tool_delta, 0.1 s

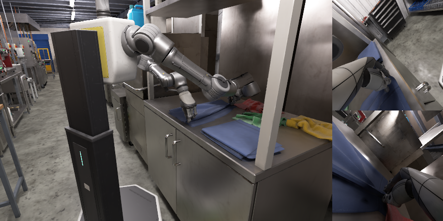R 453 387 1267, 4 87 49, -41 -43 81, 1, tips 17 40 135, 25 57 136, 7 58 138, -11 51 132. L 112 383 976, 8 99 15, -42 -10 90, 0, tips 21 -62 129, 25 -75 135, 6 -43 132, -11 -59 132. Base. Camera 1280, -1 32 95, 100 2 0

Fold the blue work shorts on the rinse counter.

R500495503500500500499t505540481i496478489m499485492r500500500 L502493507503500500500t501482488i498516495m500502499 B500500500
